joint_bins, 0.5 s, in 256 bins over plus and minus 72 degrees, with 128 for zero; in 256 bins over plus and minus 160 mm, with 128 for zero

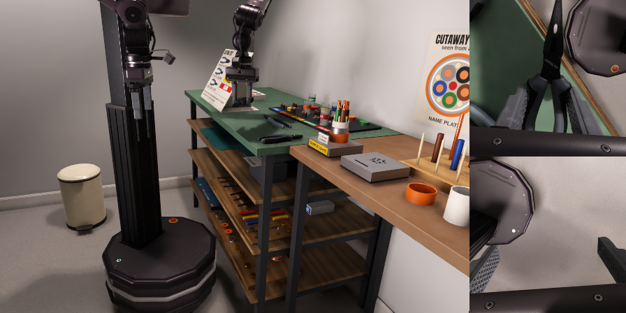R joints 55 82 -100 133 -57 -33 102, 232 -281 980, 1 1 -100, 50 -87 0, 110. L joints 83 23 -119 104 -61 -14 86, 369 74 962, -1 0 -100, -99 -13 1, 42. Torso joints 929. Base. Camera 907 -971 1187, -44 82 -35, 88 48 2

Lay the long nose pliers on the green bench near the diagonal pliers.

128 128 128 128 128 128 128 255 125 125 124 123 133 127 125 74 127 128 128 128
